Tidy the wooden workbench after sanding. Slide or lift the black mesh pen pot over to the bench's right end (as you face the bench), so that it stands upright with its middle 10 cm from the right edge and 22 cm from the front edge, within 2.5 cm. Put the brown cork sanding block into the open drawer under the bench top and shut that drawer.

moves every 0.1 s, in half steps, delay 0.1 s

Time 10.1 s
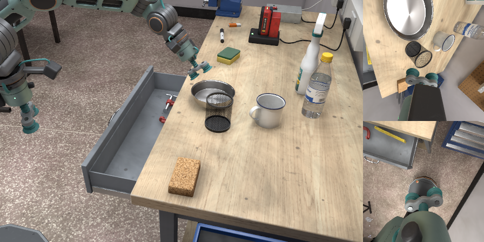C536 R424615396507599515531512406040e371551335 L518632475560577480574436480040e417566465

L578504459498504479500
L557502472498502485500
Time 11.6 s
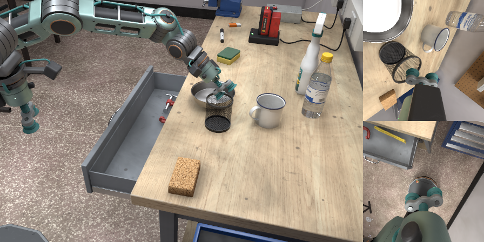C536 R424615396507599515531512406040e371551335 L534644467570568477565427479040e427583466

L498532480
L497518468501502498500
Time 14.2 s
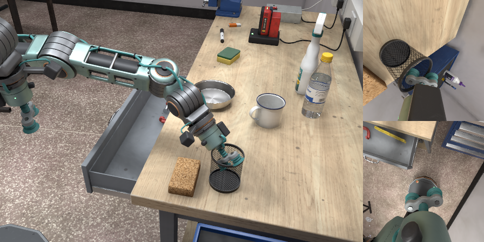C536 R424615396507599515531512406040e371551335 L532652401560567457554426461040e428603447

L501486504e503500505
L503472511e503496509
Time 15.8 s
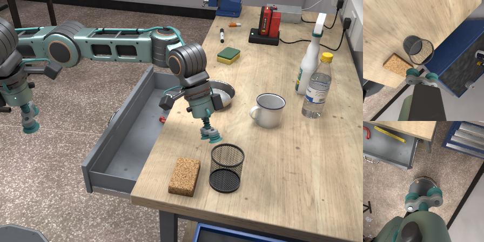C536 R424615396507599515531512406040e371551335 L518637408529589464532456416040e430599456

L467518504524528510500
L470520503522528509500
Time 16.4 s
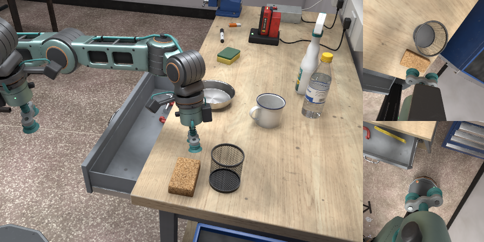C536 R424615396507599515531512406040e371551335 L509643409511598481504480402040e429603452

L475520501522528509500e491498476
L477518501521526507500
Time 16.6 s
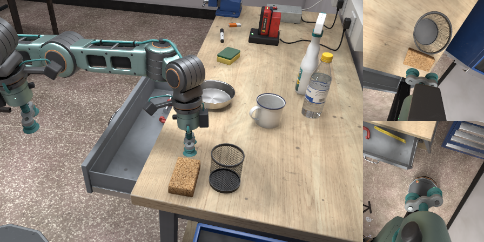C536 R424615396507599515531512406040e371551335 L506646409506599487494488401040e429604450

L483514501517520505500
L489510503511512504500
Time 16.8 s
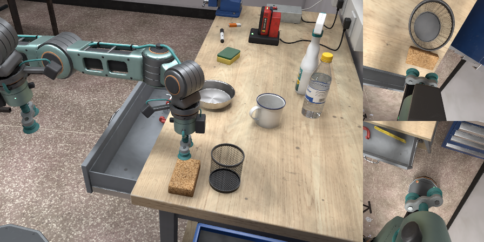C536 R424615396507599515531512406040e371551335 L504647409503600493487493401040e428603447

L493506502506506502500e499500496
Le498492499
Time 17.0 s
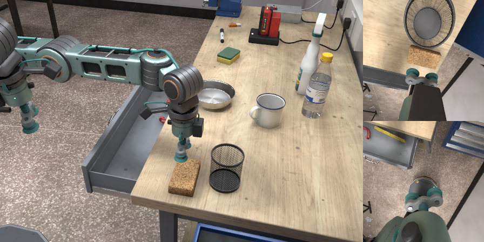C536 R424615396507599515531512406040e371551335 L502649409500600499480499402040e428605446

hold
hold
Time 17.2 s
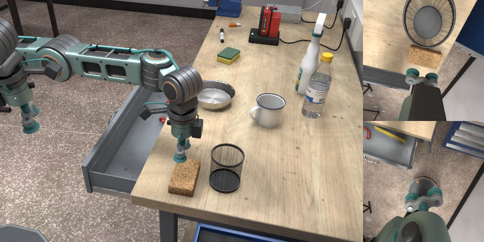C536 R424615396507599515531512406040e371551335 L502649409500600500479500402040e428604446

L500510500500500500460
L500524500
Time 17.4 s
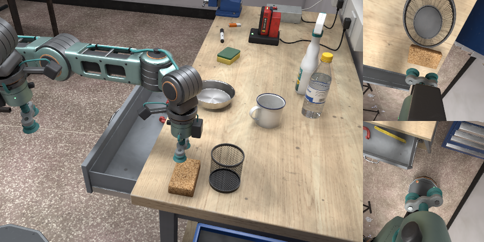C536 R424615396507599515531512406040e371551335 L502649409500600500479500402040e427604446

L500542500
L500552500499500502500
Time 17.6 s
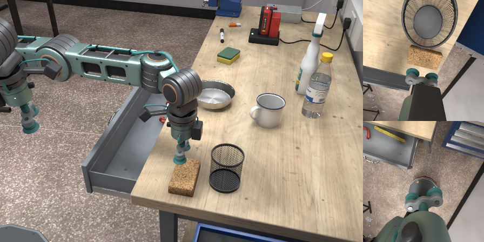C536 R424615396507599515531512406040e371551335 L502652409500600500479500402000e428604446

L500554500
L499548502
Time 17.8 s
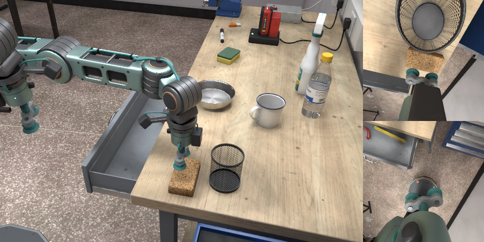C536 R424615396507599515531512406040e371551335 L502657409500600500479500402000e428606446

L499538502
L500528500
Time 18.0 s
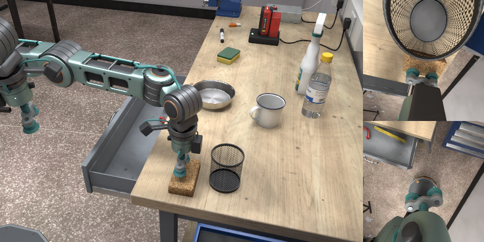C536 R424615396507599515531512406040e371551335 L502662410499600500479500402000e428608446

L500518500
L500510500
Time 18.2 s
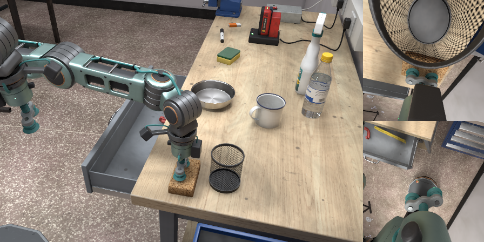C536 R424615396507599515531512406040e371551335 L502666410499600500479500402000e428610446

L500508500
hold
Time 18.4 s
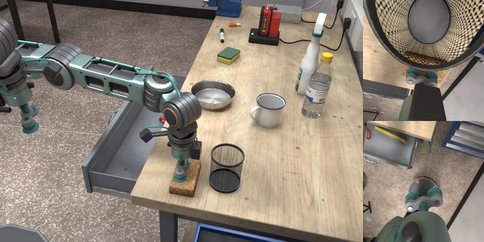C536 R424615396507599515531512406040e371551335 L502666410500600500479500402000e428610446

hold
hold
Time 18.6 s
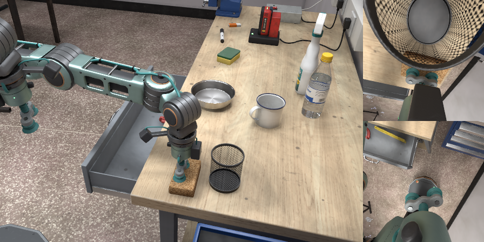C536 R423615396507599515531512406040e371551335 L502666410500600500479500402000e428610446

L500494500
L497478501500496500500
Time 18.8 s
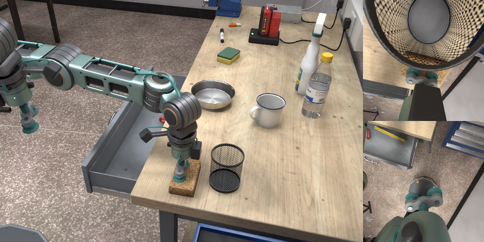C536 R424615396507599515531512406040e371551335 L502666410500600500479500402000e428610446

L493448502500490500500
L486422504500482500500
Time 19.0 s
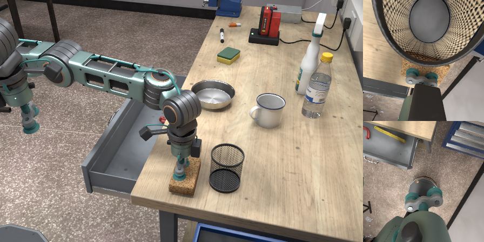C536 R424615396507599515531512406040e371551335 L501663410500600500481500402000e428608446

L482402505500474500500
L479398508500470500500
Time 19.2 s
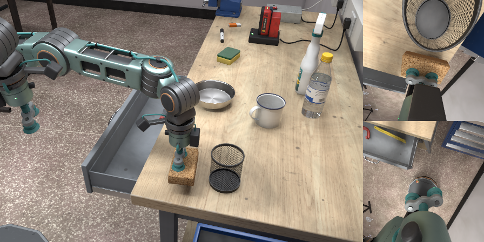C536 R424615396507599515531512406040e371551335 L500654410500600500488500401000e427600446

L477406520499466502500
L474420536499464502500
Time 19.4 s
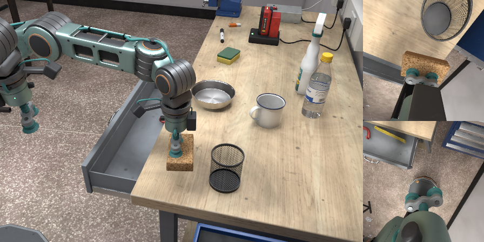C536 R424615396507599515531512406040e371551335 L498643411500600500500500400000e424590446

L473448561500466500500
L471472581500466500500
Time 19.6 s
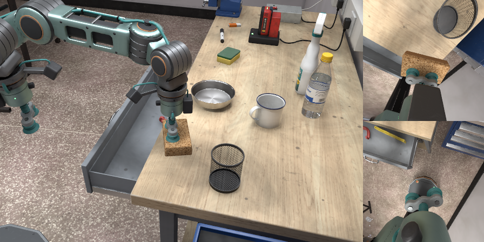C536 R424615396507599515531512406040e371551335 L495636416500600500513500401000e421580448

L470488597499464502500
L469496606499464502500
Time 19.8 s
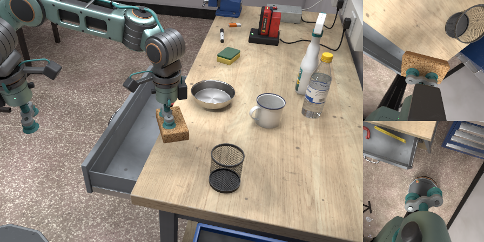C536 R424615396507599515531512406040e371551335 L492634425500600500526500403000e416571451

L471500608500466500500
L469500608502466501500
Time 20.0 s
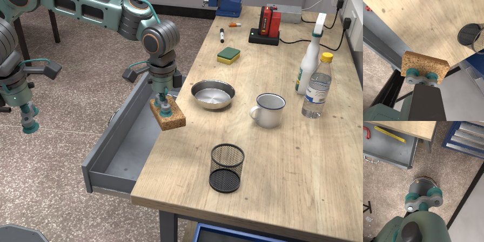C536 R424615396507599515531512406040e371551335 L488634437500600499538499408000e413564455

L467498605502466501500e474462530
L469498606502464501500e476468530
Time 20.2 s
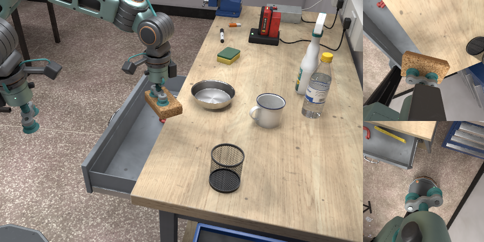C536 R424615396507599515531512406040e371551335 L485634448500600500550500413000e409558459

L469500608499464502500e479470535
L469502608499466502500e482474538
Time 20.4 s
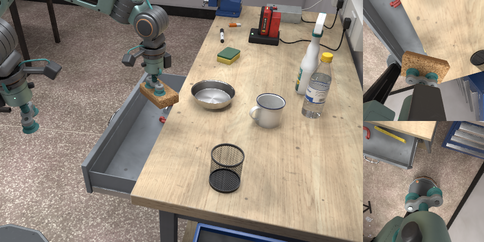C536 R424615396507599515531512406040e371551335 L482634459500600500561500421000e406554463

L471502606500466500500e481478540
L471504602502466501500
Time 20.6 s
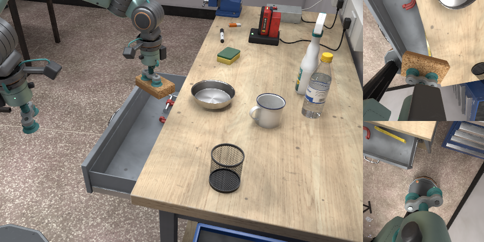C536 R424615396507599515531512406040e371551335 L478634471500600499570499429000e404551467

L472518590502466501500
L475536574502466501500
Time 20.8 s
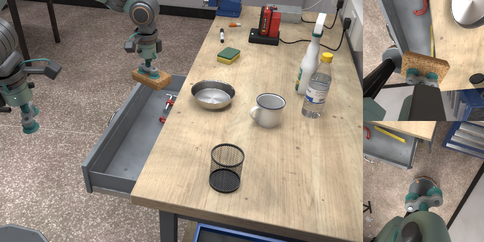C536 R424615396507599515531512406040e371551335 L475634482500600499579500439000e402550471

L481564548500464500500
L484586524500464500500
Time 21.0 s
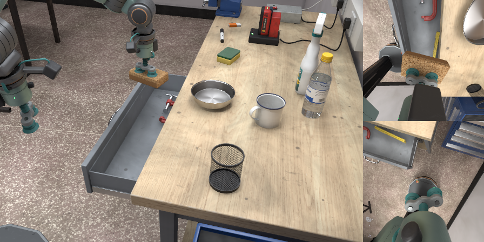C536 R424615396507599515531512406040e371551335 L473639489500600500586500449000e402549475

L486598510502466501500
L488592505500470500500
